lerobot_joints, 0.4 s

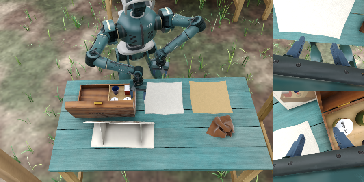R joints 104 31 -109 100 84 -77 92, 510 -139 141, 25 -11 -96, -38 -92 1, 74. L joints 120 22 -122 116 109 -62 59, 365 66 140, -1 0 -100, -39 -92 1, 68. Torso joints 371. Base. Camera 1441 -344 1558, -57 12 -82, 27 96 -4
{"right_j1.pos": 104.2, "right_j2.pos": 31.5, "right_j3.pos": -109.1, "right_j4.pos": 100.1, "right_j5.pos": 83.8, "right_j6.pos": -76.9, "right_j7.pos": 91.7, "right_grip.pos": 67, "left_j1.pos": 120.1, "left_j2.pos": 21.7, "left_j3.pos": -121.9, "left_j4.pos": 116.4, "left_j5.pos": 109.4, "left_j6.pos": -61.5, "left_j7.pos": 58.8, "left_grip.pos": 62, "t1.pos": 371.0, "forward.pos": 0.0, "left.pos": 0.0, "turn_left.pos": 0.0}

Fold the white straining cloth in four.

{"right_j1.pos": 104.2, "right_j2.pos": 31.7, "right_j3.pos": -109.1, "right_j4.pos": 100.3, "right_j5.pos": 83.7, "right_j6.pos": -76.8, "right_j7.pos": 91.7, "right_grip.pos": 67, "left_j1.pos": 120.1, "left_j2.pos": 21.5, "left_j3.pos": -121.8, "left_j4.pos": 116.3, "left_j5.pos": 109.5, "left_j6.pos": -61.6, "left_j7.pos": 58.9, "left_grip.pos": 62, "t1.pos": 371.0, "forward.pos": 0.8, "left.pos": 44.5, "turn_left.pos": 4.2}
